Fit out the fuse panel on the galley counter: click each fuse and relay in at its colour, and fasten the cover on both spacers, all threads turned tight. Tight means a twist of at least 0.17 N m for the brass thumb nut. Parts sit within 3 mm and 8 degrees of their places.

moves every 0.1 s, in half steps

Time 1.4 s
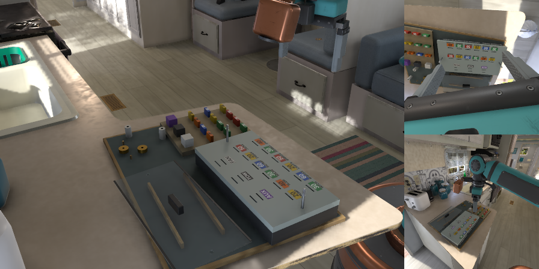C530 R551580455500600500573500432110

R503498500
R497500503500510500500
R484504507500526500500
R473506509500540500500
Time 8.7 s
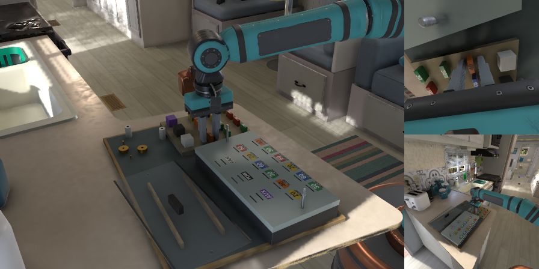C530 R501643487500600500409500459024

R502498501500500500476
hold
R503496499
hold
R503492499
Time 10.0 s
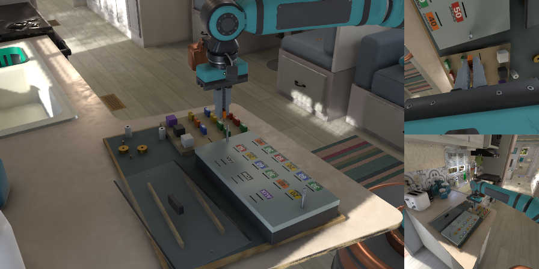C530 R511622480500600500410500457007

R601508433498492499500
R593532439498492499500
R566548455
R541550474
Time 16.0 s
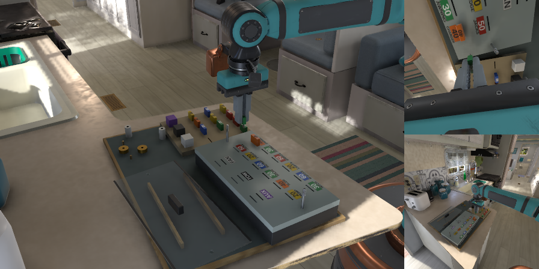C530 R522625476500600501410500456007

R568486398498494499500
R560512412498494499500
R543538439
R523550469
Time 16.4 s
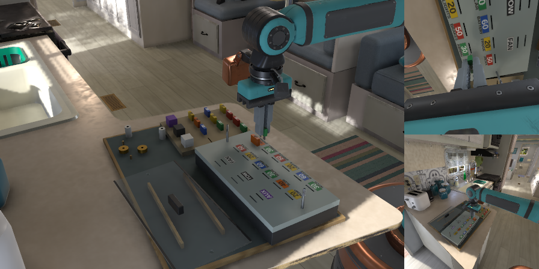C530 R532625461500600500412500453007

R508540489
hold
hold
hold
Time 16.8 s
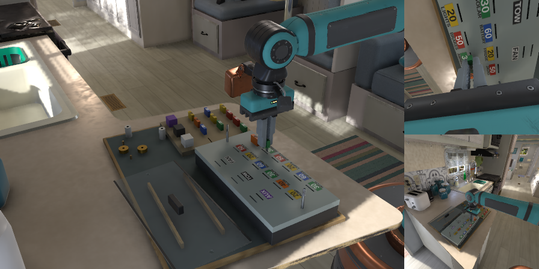C530 R533631459500600500412500453007

hold
R504506502
R504514502
R504522502
R503526499
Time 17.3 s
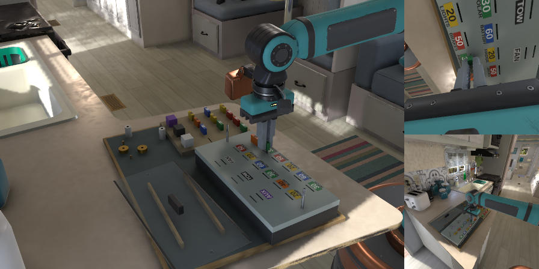C530 R533632460500600500412500453007

R503528499
R503530499
R503528499
R502520501
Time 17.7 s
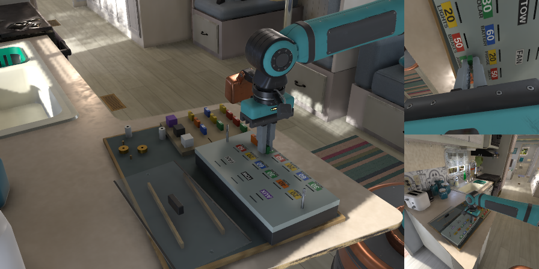C530 R533635459500600500412499453007

R502508501
R502496501
R502492501
hold
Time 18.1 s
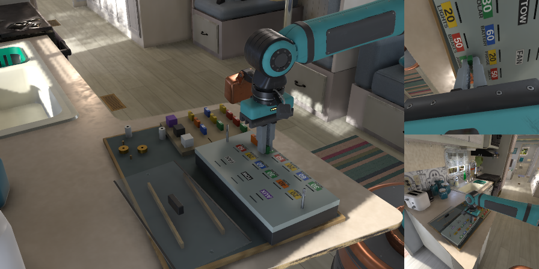C530 R533635459501600500412500453007

hold
hold
R502492501499500502514
hold
R504494500500500500500
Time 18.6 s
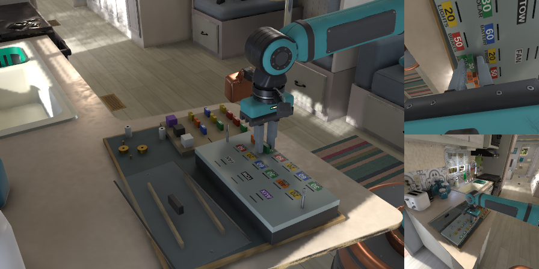C530 R533634460500600500412500453021

hold
R503482499
R501450503
R496438525
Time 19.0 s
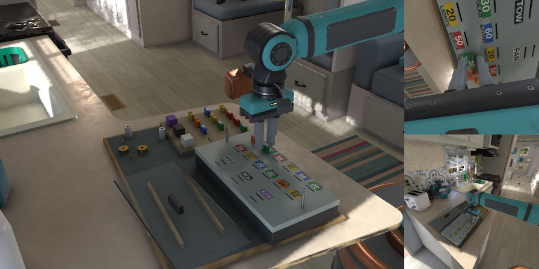C530 R533630460500600500412500453021

R489450562500504500500
R479484598500506500500
R473514619500508500500
R470536627
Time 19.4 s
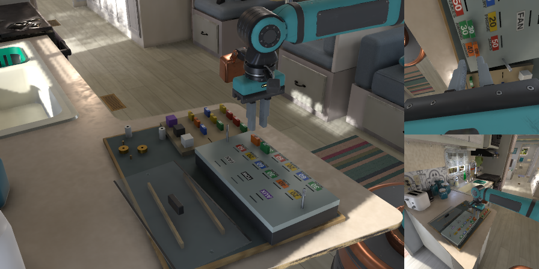C530 R529628475500600499411500455021

R471544629502506501500
R476544617502506501500
R480536597502506501500
R488526567
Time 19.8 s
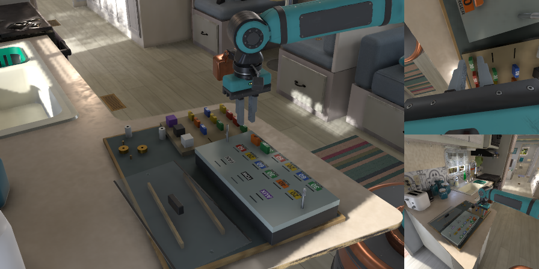C530 R525634492501600499409500458021

R494514537
hold
hold
hold
R502514501
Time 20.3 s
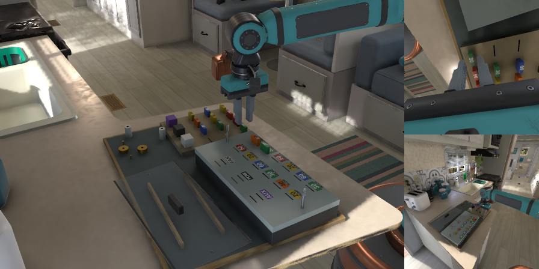C530 R524637497500600500409500459021

R502530501
R503538499
R503532499
hold
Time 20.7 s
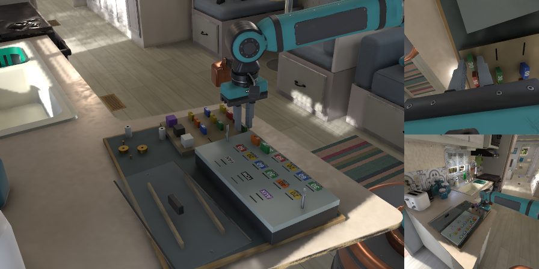C530 R524642497500600500409500459021

R504506502
hold
R502498501499502502479
R503498499
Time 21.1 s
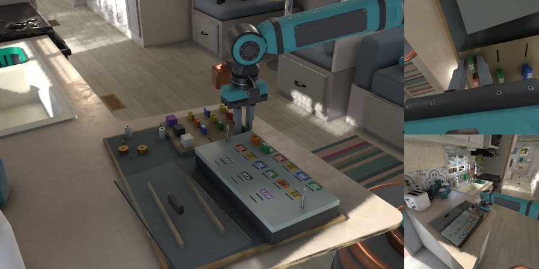C530 R524643497500600500409500459021

hold
R503498499500500500500
hold
R502496501
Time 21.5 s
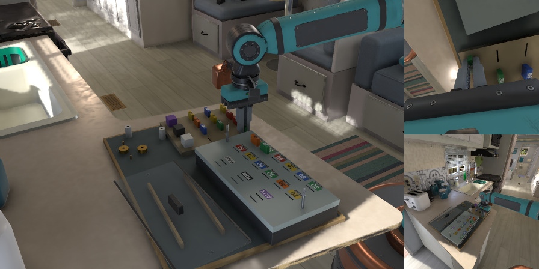C530 R524643497500600500409500459007

R504492502
R503468499
R504440495
R505412478
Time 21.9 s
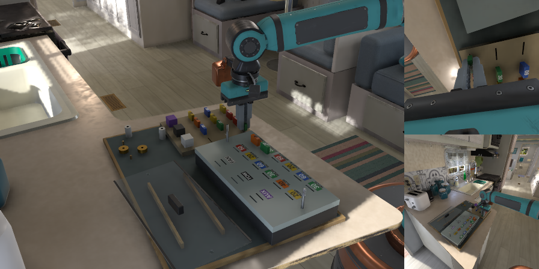C530 R524640497500600500409500459007

R508402458500498500500
R511418426500496500500
R514442399
R516470382500496500500
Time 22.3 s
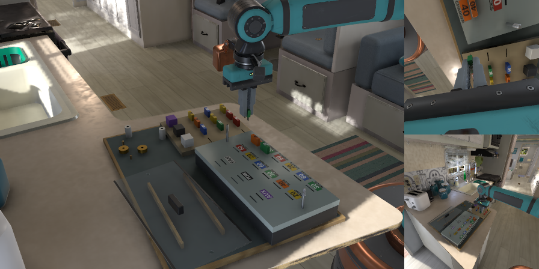C530 R525626487500600500409500458007

R517486373500496500500
R518496372498496499500
R517500371498496499500
R518500371498496499500
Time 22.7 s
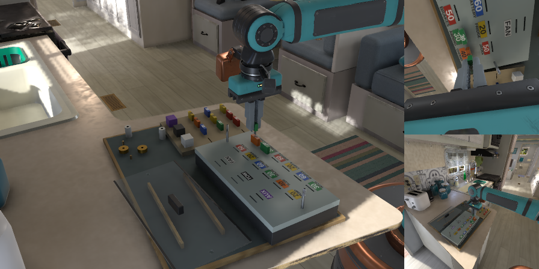C530 R527625465500600501410500456007

R519502371498494499500
R518506373
R518512381497496501500
R515524406
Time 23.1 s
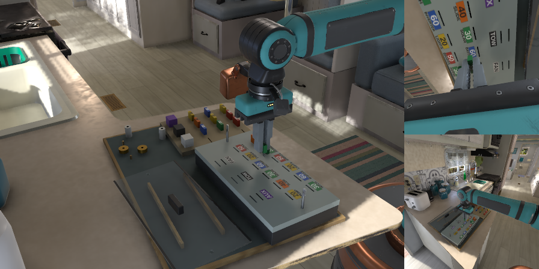C530 R530626444500600500411500454007

R511532436499498502500
R506526467
hold
R504502497
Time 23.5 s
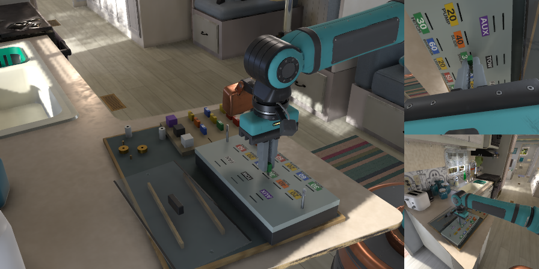C530 R531631436500600500412500453007

hold
hold
R502506501
R502514501
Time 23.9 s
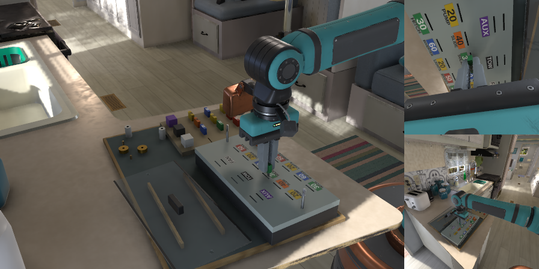C530 R531631436500600500412500453007

R502524501
R503526499
R503528499
R503530499
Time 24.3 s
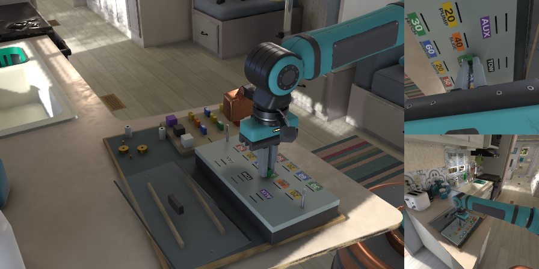C530 R531634436499600500412499453007

R503528499
R503520499
R503508499
R502496501
R502492501
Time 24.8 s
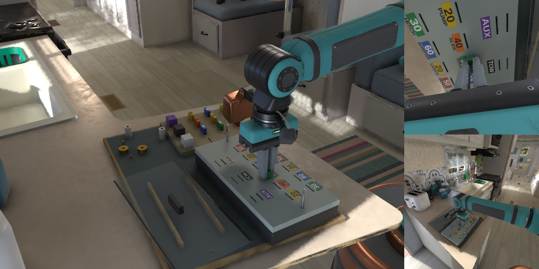C530 R531635436500600500412500453007

hold
hold
hold
R504492500500500500514
hold
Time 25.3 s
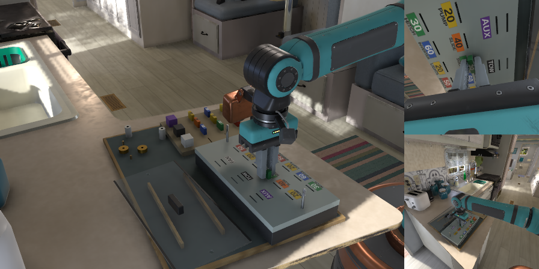C530 R531634436500600500412500453021

hold
hold
R502484501
R501456503
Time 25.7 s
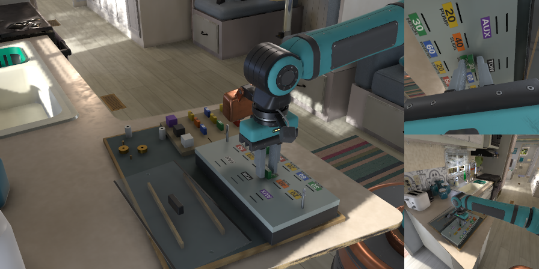C530 R531633436500600500412500453021

R492430519
R478416541
R463428569500502500500
R451454592500504500500
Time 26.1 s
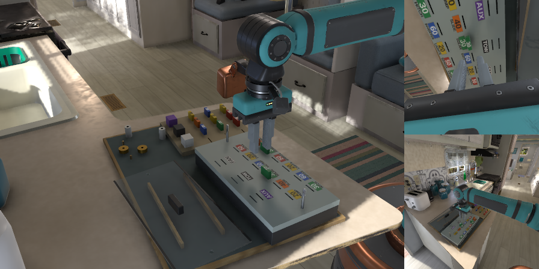C530 R527621443500600500412500453021

R444480606
R441496613500504500500
R440502616500504500500
R439504615
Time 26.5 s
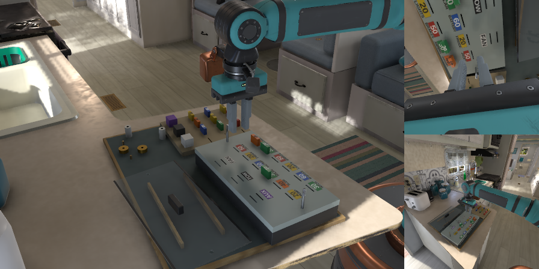C530 R516620462501600499411500455021

R440504615502504501500
R439504615502504501500
R442508614502504501500
R442514612502504501500
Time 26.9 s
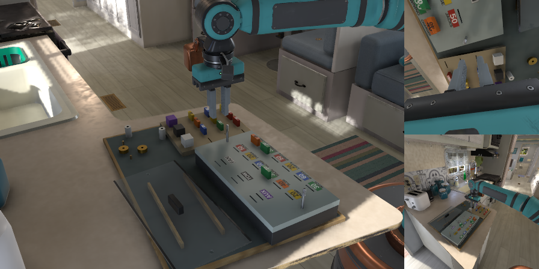C530 R506622481501600500410501457021

R446530603501504503500
R454552589
R467570566500502500500
R482572540500502500500
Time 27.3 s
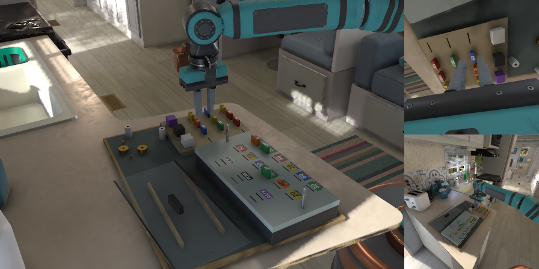C530 R498631495500600499409500459021

R494554519
R499528506
hold
hold
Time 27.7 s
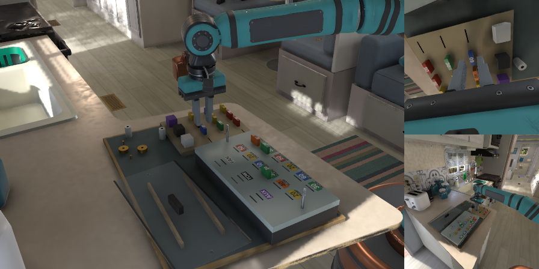C530 R497637496500600500409500459021

hold
hold
R503514499
R503530499
R503536499
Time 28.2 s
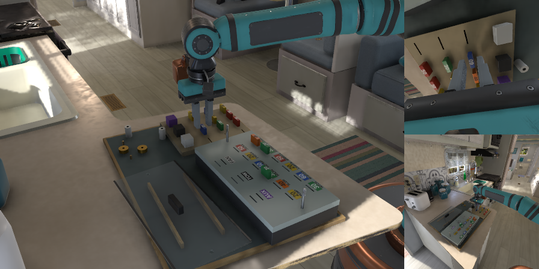C530 R497640496500600500409500459021

R503530499
R503518499
hold
R504500502
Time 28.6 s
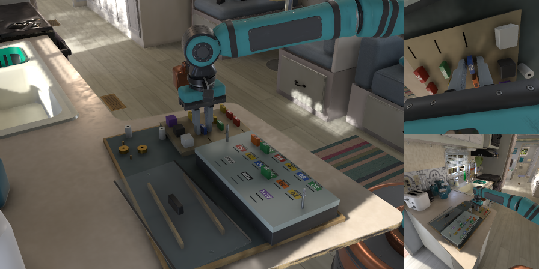C530 R497643496500600500409500459021

R504496502500500500479
R504496502
hold
hold
R503492499
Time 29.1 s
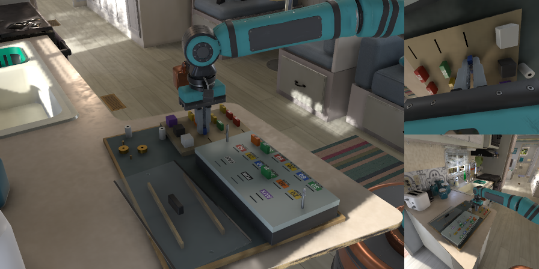C530 R497643496500600500409500459007

R503464499
R503432499
R508396493
R516378479
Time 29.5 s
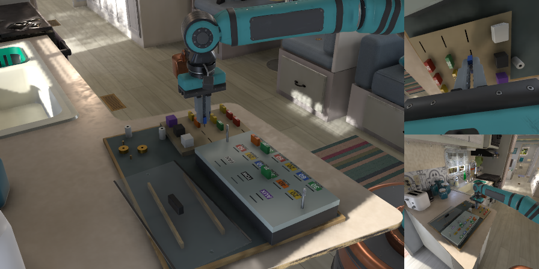C530 R497632496500600500409500459007

R531388450500498500500
R547410420500496500500
R560446395500494500500
R567472381500494500500
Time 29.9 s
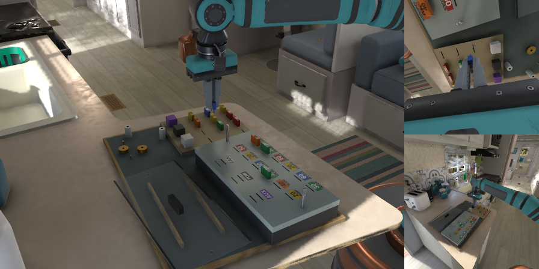C530 R503619485500600500409500458007

R573490377
R573494375500496500500
R575498374498496499500
R572504375498494499500
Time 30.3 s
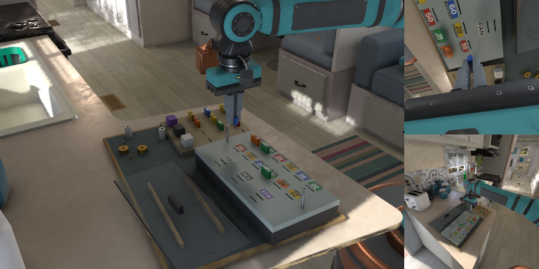C530 R515618464500600501411500455007

R569524384498494499500
R561548398
R544564428
R526568459
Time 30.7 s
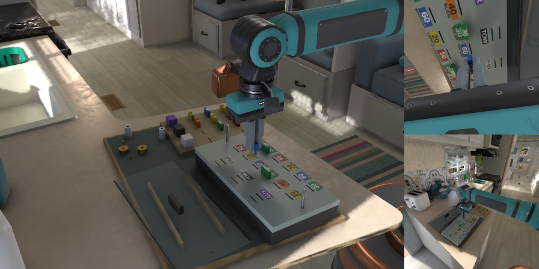C530 R525624447500600500412500453007

R513546484
hold
R503504499
hold
hold
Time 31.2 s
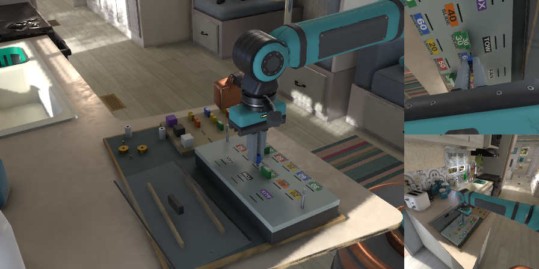C530 R526631445500600500412500453007

R503506499
R503514499
R503522499
R502526501
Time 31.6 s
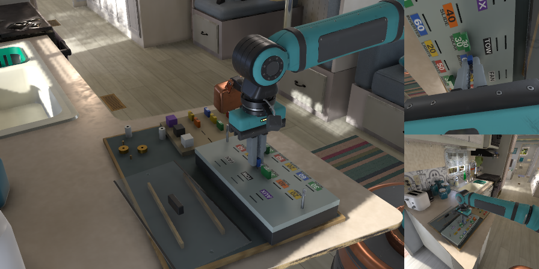C530 R526633444500600500412500453007

R502528501
R502530501
R502528501
R502520501
R502508501
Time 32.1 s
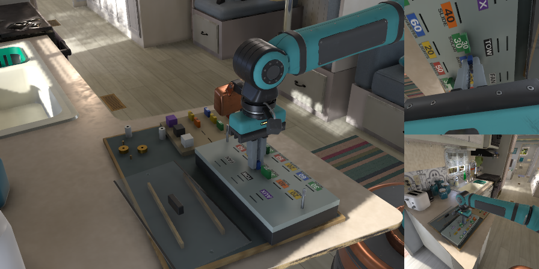C530 R526635445500600499412500453007

R502496501
R502494501
hold
hold
hold
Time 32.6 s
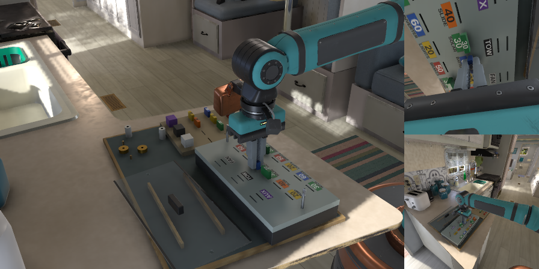C530 R526635444501600500412501453007

R502492501499498502514
hold
hold
hold
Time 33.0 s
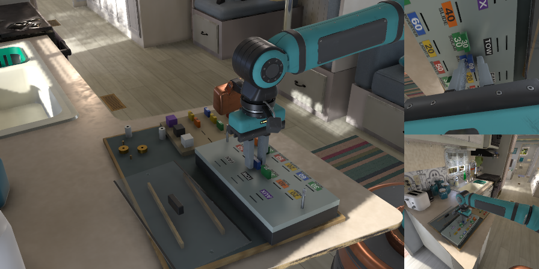C530 R526634445500600499412500452021

R504484500
R504456502
R497432519502502501500
R489418546
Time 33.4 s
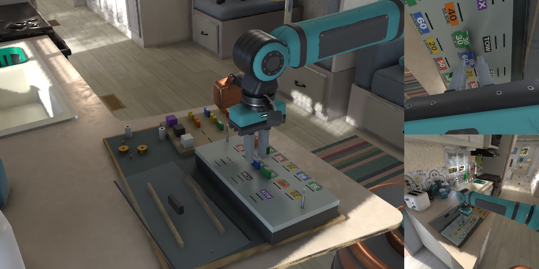C530 R526629445500600500412500452021

R479430577500504500500
R471456600
R466482616500504500500
R465500624500504500500
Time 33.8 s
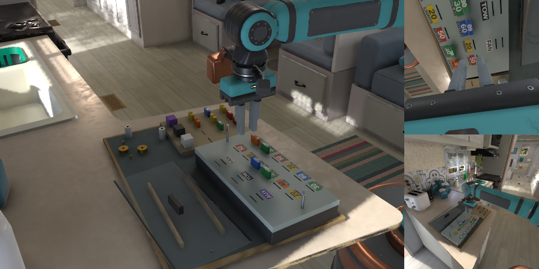C530 R521621460500600499411500454021

R464506626502506501500
R465508626
R465512623502504501500
R465516623500504500500
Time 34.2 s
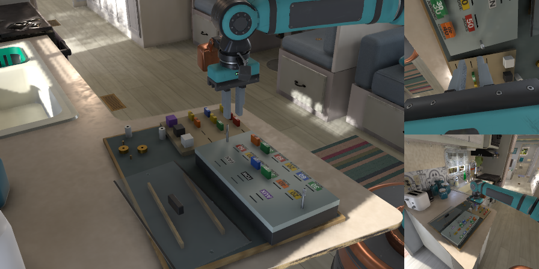C530 R515622478500600500410500456021

R467528615500504500500
R471550603502504501500
R479564578502504501500
R489568548
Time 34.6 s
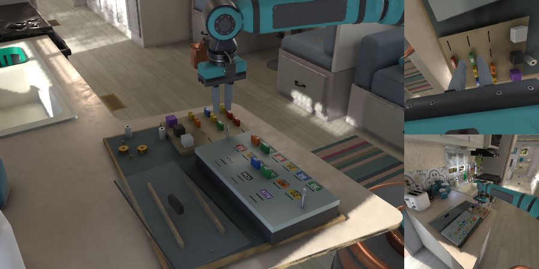C530 R509629498500600499409500459021

R496552523
R500530509
hold
hold
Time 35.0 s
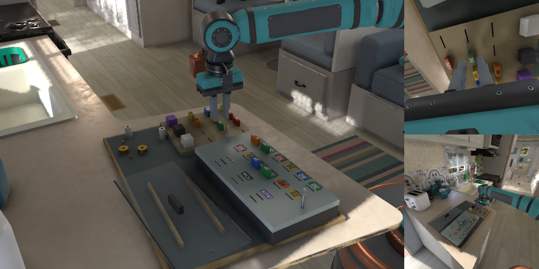C530 R508637501500600500409500459021

hold
R503514499
R503530499
R503536499
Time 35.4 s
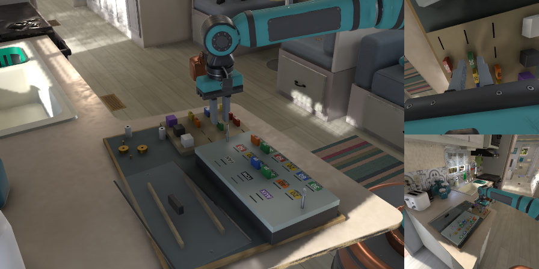C530 R508640501500600500409500459021

R503530499
R503516499
hold
R504500502
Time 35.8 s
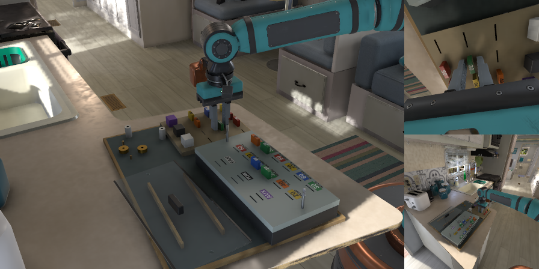C530 R508643501500600500409500459021

R504498502500500500479
hold
hold
hold
R503492499
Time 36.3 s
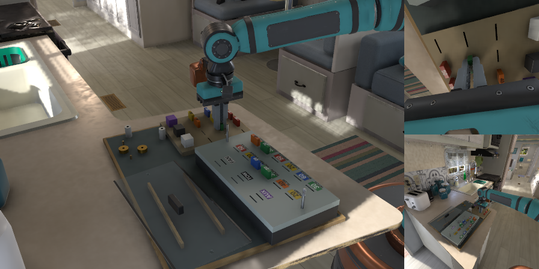C530 R508643501500600500409500459007

R503468499
R504438495
R513410480
R528398458500498500500
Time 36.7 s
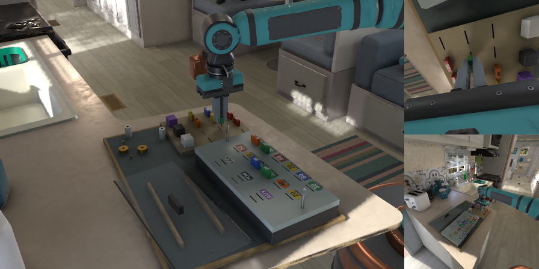C530 R508638501500600500409500459007

R543416427
R556444405500496500500
R565472391
R569488384
